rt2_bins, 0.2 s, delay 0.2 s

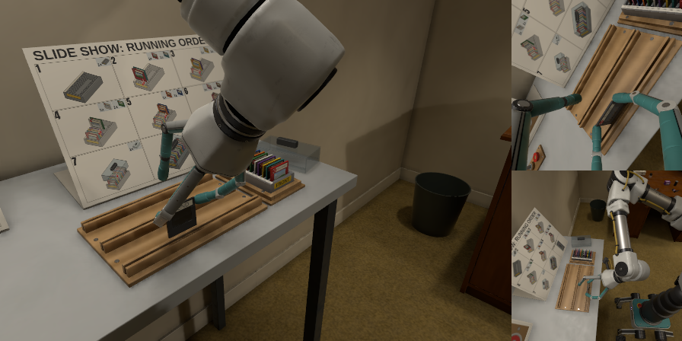R 534 12 89, 68 -3 -73, -73 4 -68, 57, tips 0 -34 199, 31 18 200, -30 18 199. Base. Camera 153 262 350, 60 -67 -45, -75 -67 0

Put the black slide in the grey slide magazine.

0 143 95 131 128 128 128 177 128 128 128 128 128 128 129 127 128 128 128 128
